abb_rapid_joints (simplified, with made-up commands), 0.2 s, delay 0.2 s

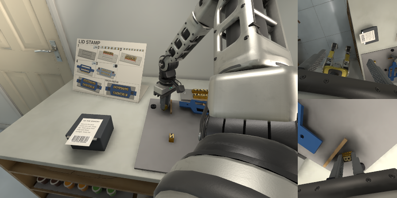R joints -24 134 -31 101 -36 38 -10, 317 -521 892, 0 0 -100, 19 98 0, 21. L joints 150 -12 -130 45 -16 106 -135, 402 -42 1276, 0 0 -100, 0 -100 0, 110. Torso joints 390. Base. Head -55 35. Camera 91 -72 1280, 47 -67 -58, -82 -58 0
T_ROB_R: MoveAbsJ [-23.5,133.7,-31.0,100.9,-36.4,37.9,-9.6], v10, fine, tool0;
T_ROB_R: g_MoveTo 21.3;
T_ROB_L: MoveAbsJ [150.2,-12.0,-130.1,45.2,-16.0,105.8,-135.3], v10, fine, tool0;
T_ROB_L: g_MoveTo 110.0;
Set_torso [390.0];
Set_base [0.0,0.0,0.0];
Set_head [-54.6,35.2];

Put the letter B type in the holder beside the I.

T_ROB_R: MoveAbsJ [-17.0,135.7,-33.1,101.6,-36.2,42.8,-10.4], v150, fine, tool0;
T_ROB_R: g_MoveTo 12.3;
T_ROB_L: MoveAbsJ [150.1,-12.0,-130.1,45.0,-16.0,105.9,-135.3], v10, fine, tool0;
Set_base [0.1,0.0,0.0];
